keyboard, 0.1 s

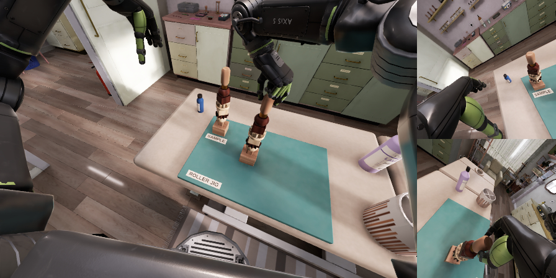R 186 283 389, 0 100 -1, 82 0 -57, 20, tips 14 23 124, 15 70 125, 6 45 62, -10 43 56, -22 42 51. L -164 174 466, 0 100 0, -16 0 -99, 96, tips 15 12 123, 21 -106 124, 4 -106 125, -13 -107 122, -28 -104 102. Camera 631, 0 78 63, 100 0 0

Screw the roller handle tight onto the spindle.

R> f1 w1 q2 z4
